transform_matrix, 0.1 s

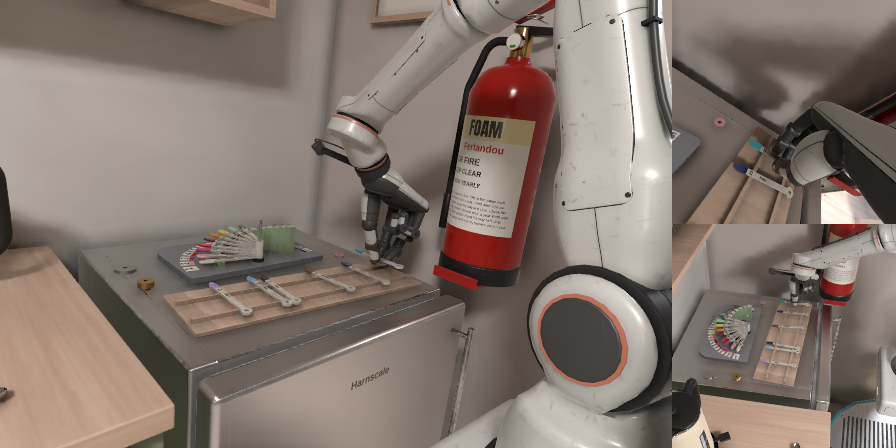R 556 -211 56, 1 -1 -100, 5 -100 1, 5, tips 21 53 177, 34 79 179, 9 79 178, -14 58 82, -31 59 74. Base. Camera -49 430 321, 74 -63 -24, -62 -78 11
matrix: 0.999 0.047 0.008 0.556 0.047 -0.999 -0.007 -0.211 0.008 0.007 -1.000 0.056; gripper: 0.005; thumb: 0.021 0.053 0.177; index: 0.034 0.079 0.179; middle: 0.009 0.079 0.178; ring: -0.014 0.058 0.082; little: -0.031 0.059 0.074
base: 0.000 0.000 0.000

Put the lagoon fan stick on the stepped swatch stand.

matrix: 1.000 0.003 0.003 0.580 0.003 -1.000 -0.004 -0.190 0.003 0.004 -1.000 0.093; gripper: 0.000; thumb: 0.023 0.066 0.173; index: 0.032 0.072 0.176; middle: 0.008 0.074 0.175; ring: -0.015 0.060 0.080; little: -0.030 0.059 0.073
